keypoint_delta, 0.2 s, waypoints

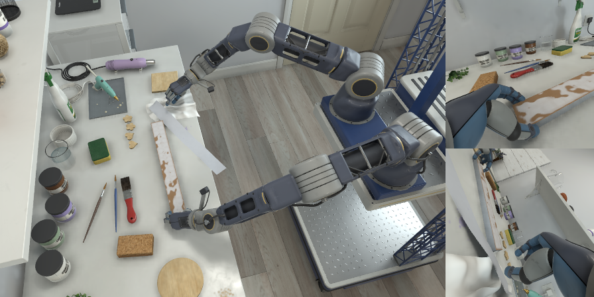R -224 1010 976, -56 81 -16, -51 -49 -71, 14, tips 12 21 105, 13 58 106, 5 37 62, -8 33 55. L -165 1065 512, -18 79 59, 96 0 29, 44, tips 13 -9 105, 20 -66 105, 6 -66 105, -8 -36 47. Camera 1083, -1 81 59, 100 1 0

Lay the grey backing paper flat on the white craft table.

R542497475500497482504499491t500500500i500500500m500500500r500500500 L500500500485500495514500504t502472494i498514498m499515496r500500500
